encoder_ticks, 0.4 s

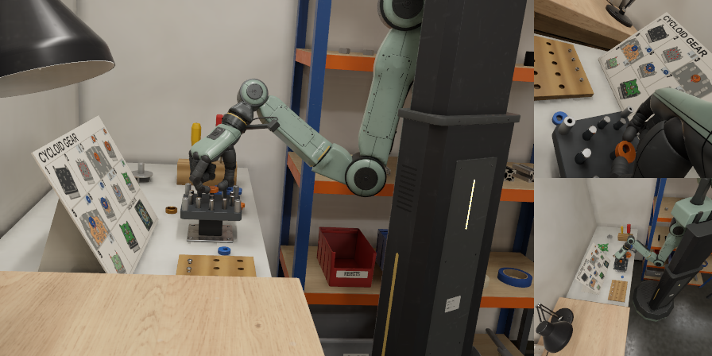R joints -51 1 126 28 -99 -40, 257 382 106, 2 1 -100, -19 98 1, 13, tips 23 33 129, 24 76 130, 8 53 81, -13 49 72. Torso joints 635. Base. Camera -864 949 487, 81 -52 -26, -52 -85 7
1472,2056,3478,2364,925,1596,13,23,33,129,24,76,130,8,53,81,-13,49,72,635,0,0,2048

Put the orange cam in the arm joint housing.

1469,2041,3459,2359,957,1574,10,23,34,128,24,73,129,8,53,82,-13,49,73,635,0,0,2048
